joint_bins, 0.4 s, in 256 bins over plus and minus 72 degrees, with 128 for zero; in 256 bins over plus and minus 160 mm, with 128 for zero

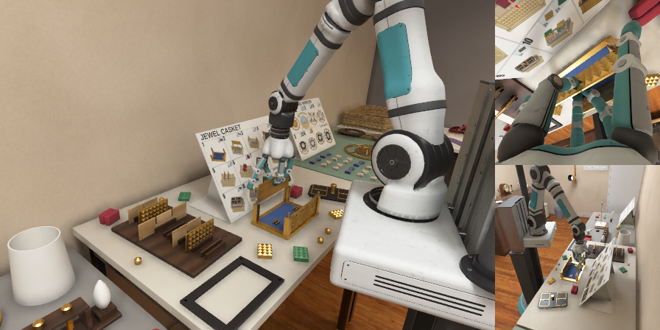R joints 34 13 128 1 36 162, 403 -231 124, 3 -2 -100, -96 29 -4, 5, tips 0 -11 146, 95 -31 143, 7 8 147, -6 8 146, -89 -29 145. Torso joints 665. Base. Camera 144 663 518, 35 -87 -35, -92 -38 5

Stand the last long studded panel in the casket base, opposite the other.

128 130 129 129 125 127 0 128 128 128 128 128 128 128 128 128 127 128 128 128 128 128 128 128 128 128
